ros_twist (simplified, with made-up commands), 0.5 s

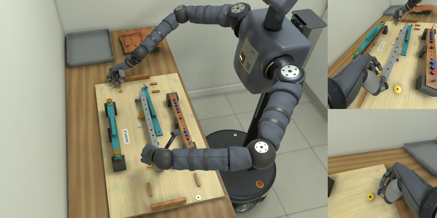R 694 -278 33, 32 47 -82, 83 -56 0, 0, tips 18 37 106, 19 53 108, 7 44 66, -10 42 59, -22 41 53. L 571 256 103, -37 -23 -90, -68 73 9, 9, tips 17 -30 107, 18 -64 108, 6 -43 74, -10 -40 66, -21 -40 59. Base. Camera 721 911 1143, -16 -65 -75, -97 23 1

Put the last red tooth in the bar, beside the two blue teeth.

right_twist: {linear: {x: -0.038, y: 0.061, z: 0.051}, angular: {x: -0.32, y: 0.13, z: 0.35}}
right_gripper: {position: 0.000}
right_thumb: {thumb_x: 0.000, thumb_y: 0.000, thumb_z: 0.000}
right_index: {index_x: 0.000, index_y: 0.000, index_z: 0.000}
right_middle: {middle_x: 0.000, middle_y: 0.000, middle_z: 0.000}
right_ring: {ring_x: 0.000, ring_y: 0.000, ring_z: 0.000}
right_little: {little_x: 0.000, little_y: 0.000, little_z: 0.000}
left_twist: {linear: {x: 0.000, y: 0.000, z: 0.000}, angular: {x: 0.00, y: 0.00, z: 0.00}}
left_gripper: {position: 0.009}
left_thumb: {thumb_x: 0.000, thumb_y: 0.000, thumb_z: 0.000}
left_index: {index_x: 0.000, index_y: 0.000, index_z: 0.000}
left_middle: {middle_x: 0.000, middle_y: 0.000, middle_z: 0.000}
left_ring: {ring_x: 0.000, ring_y: 0.000, ring_z: 0.000}
left_little: {little_x: 0.000, little_y: 0.000, little_z: 0.000}
cmd_vel: {linear: {x: 0.000, y: 0.000}, angular: {z: 0.000}}
